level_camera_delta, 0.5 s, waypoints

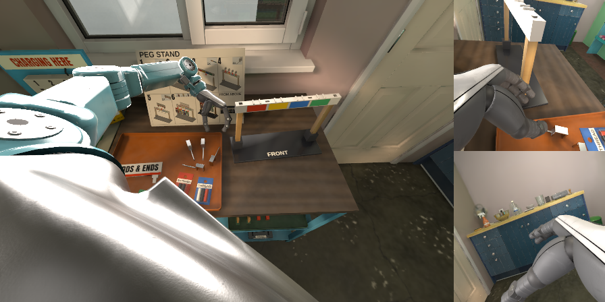R 500 502 -233, 45 34 83, 89 -25 -38, 96, tips 15 -12 123, 21 106 124, 4 106 125. L -39 484 435, 0 68 -73, -98 -15 -14, 46, tips 15 -16 124, 21 -77 126, 4 -78 125. Base. Head 38 55. Camera 602, 0 82 57, 100 0 0

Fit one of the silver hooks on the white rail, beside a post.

R500500500 L440557399517545465501t500500500i500500500m500500500 E499500
